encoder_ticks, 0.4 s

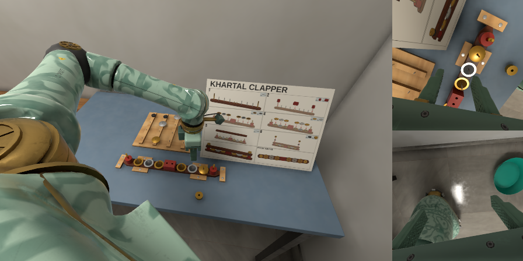R joints 34 -5 116 116 115 120 63, 47 -493 764, -1 0 -100, -72 -69 1, 110. L joints 91 67 -110 118 99 -82 32, 387 322 908, 1 0 -100, -71 -70 -1, 48. Torso joints 363. Base. Head 43 46. Camera 116 55 1401, 51 48 -72, 68 -73 0
2435,1994,3373,3364,3358,3417,2765,110,3085,2813,800,3388,3180,1110,2411,48,363,0,0,2048,2538,2568

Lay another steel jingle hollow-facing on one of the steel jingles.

2435,1994,3373,3364,3358,3416,2765,110,3067,2891,817,3271,3213,1144,2390,48,363,0,0,2048,2537,2568
